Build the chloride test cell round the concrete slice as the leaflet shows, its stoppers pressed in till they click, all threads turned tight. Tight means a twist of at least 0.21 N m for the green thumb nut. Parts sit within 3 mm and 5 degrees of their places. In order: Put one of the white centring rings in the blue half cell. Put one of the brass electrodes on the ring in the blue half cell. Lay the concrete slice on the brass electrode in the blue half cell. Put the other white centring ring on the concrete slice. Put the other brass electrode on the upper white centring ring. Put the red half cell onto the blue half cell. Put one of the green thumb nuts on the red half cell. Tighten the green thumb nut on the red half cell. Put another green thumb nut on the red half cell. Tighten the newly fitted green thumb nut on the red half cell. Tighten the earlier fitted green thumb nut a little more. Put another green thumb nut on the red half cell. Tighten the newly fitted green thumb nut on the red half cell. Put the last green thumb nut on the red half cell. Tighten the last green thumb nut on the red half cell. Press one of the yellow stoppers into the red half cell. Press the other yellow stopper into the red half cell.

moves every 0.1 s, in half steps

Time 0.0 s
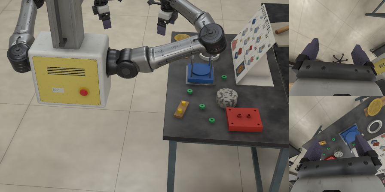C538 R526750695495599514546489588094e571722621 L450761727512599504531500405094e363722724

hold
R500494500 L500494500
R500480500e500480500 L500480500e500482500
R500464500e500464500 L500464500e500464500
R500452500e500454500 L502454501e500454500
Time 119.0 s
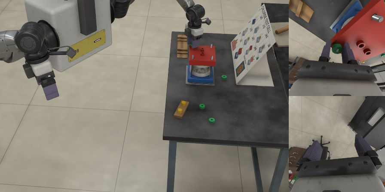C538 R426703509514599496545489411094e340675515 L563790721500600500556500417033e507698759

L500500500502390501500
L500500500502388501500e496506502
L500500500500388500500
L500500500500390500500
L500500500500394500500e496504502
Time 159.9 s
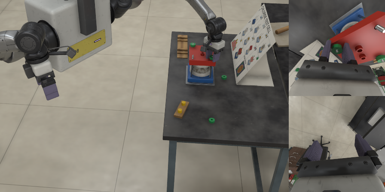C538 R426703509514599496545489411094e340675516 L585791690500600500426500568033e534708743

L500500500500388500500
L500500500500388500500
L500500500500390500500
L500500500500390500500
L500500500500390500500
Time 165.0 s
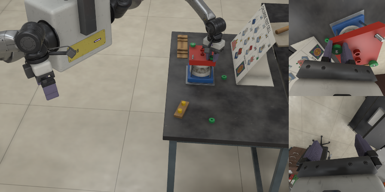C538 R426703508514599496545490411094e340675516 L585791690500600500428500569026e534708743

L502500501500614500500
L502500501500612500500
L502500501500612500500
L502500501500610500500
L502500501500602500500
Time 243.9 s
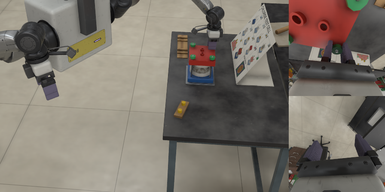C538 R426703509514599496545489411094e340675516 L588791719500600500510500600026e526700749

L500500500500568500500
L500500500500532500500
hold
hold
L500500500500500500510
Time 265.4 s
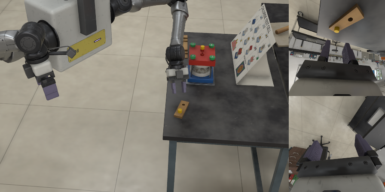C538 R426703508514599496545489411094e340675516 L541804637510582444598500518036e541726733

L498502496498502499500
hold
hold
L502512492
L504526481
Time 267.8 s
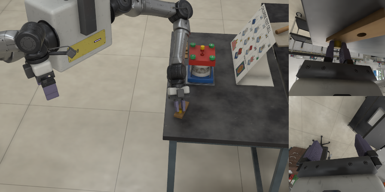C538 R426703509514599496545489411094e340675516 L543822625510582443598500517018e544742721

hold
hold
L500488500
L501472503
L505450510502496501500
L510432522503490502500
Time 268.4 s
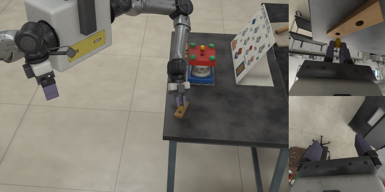C538 R426703508514599496545489411094e340675516 L543814627511582444598500520018e544738723

L520426545505482503500
L529428564505472503500
L534430576505468503500
L534432579505466503500
L537434578506464501500
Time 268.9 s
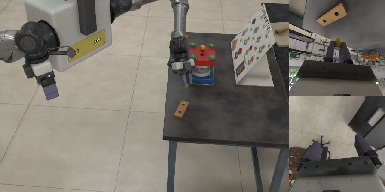C538 R426703509514599496545490411094e340675516 L552795645523585453589501546018e539718737

L537434578504464500500
L538436581503464499500
L538440584501464498500
L538448588501462498500
L540456592499462497500e441434532
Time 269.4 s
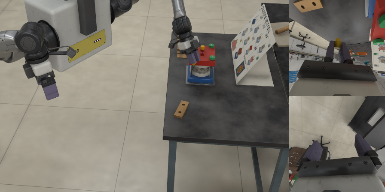C538 R426703509514599496545489411094e340675516 L562778668538586466568499574018e526695748

L541466595498464496500e442444526
L543476596498464496500e446456524
L544486598496464495500
L542496593497466493500
L534514576497474493500
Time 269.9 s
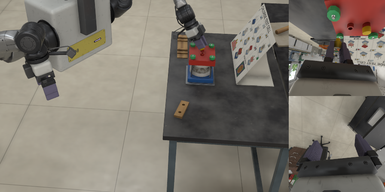C538 R426703509514599496545490411094e340675516 L573774694551583478540499591018e512684754

L524530554498482496500
L513534529499490497500
L505530510
L501516503500498500500
L500506500
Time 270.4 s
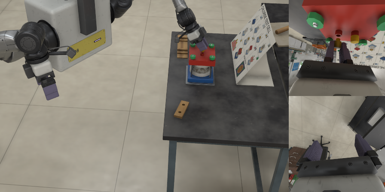C538 R426703508514599496545489411094e340675516 L576781700554582480534500594018e512689756

hold
L500500500
hold
L498504499
L498508499
L498514499
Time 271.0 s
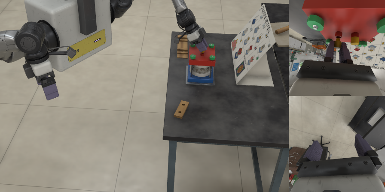C538 R426703509514599496545490411094e340675516 L576782700554582481534500594018e513689756

L500518500
L501520498
L501518498
L500518500
L500524500
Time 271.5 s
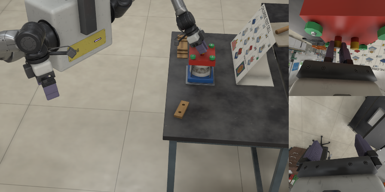C538 R426703509514599496545490411094e340675516 L576785700554582480534500594018e514692755

L500528500
L500532500
hold
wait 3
L500522500
L500516500
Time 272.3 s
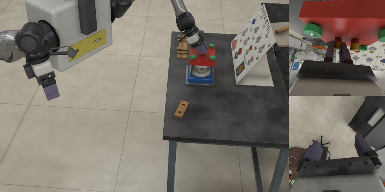C538 R426704509514599496545490411094e340675516 L576786700555581480534500594018e514692756

L500510500
L500504500
hold
hold
hold
L500502500500500500510
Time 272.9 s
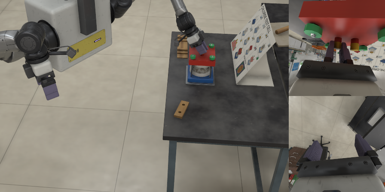C538 R426703509514599496545489411094e340675516 L576786700554582480534500594018e514692755

L500502500500500500508
hold
hold
hold
hold
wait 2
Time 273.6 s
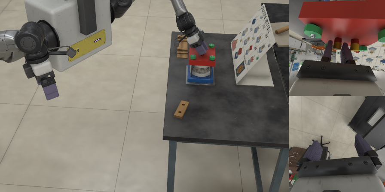C538 R426703509514599496545489411094e340675516 L576786700554582480534500594026e514692755

L496486500
L492470502500500500534
L485448505
L482428503e459446506
L480410498e453432500
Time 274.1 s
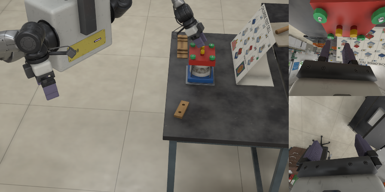C538 R426703509514599496545490411094e340675516 L572773700554582480534500594041e508684756

L481400493e454420491
L485400491e457416481
L487410490e463420476
L490434489e474438477
L494460494e483460482
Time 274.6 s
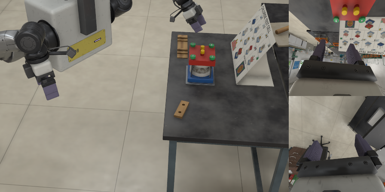C538 R426703509514599496545489411094e340675516 L569750698554582480534500594060e497663752

L499482497e492482490
L500494500e497496498
Le499500502
hold
hold
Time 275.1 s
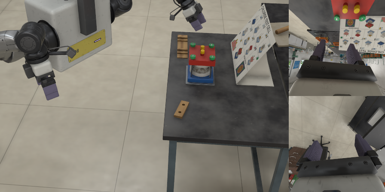C538 R426703509514599496545489411094e340675516 L568749698554582480534500594060e496661751

hold
hold
hold
hold
hold
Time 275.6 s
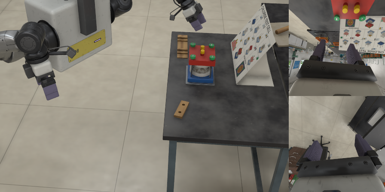C538 R426703509514599496545489411094e340675516 L569749698554582480534500594060e496661751

done
